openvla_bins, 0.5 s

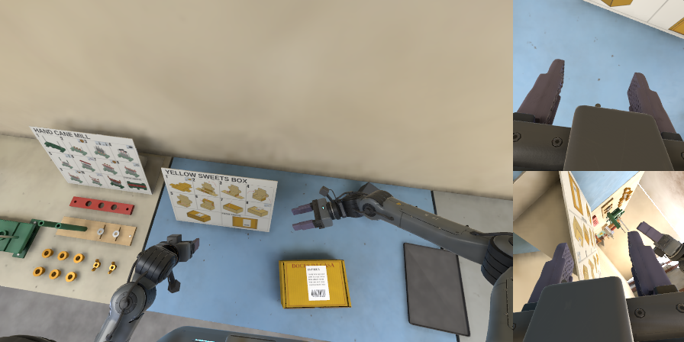R 147 178 760, -89 31 35, -9 62 -78, 60. L -245 248 700, -1 11 99, 100 -2 1, 70. Base. Camera 944, 0 -36 -93

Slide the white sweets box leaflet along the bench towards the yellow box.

153 146 85 128 128 128 164 128 128 128 128 128 128 190 128 128 128
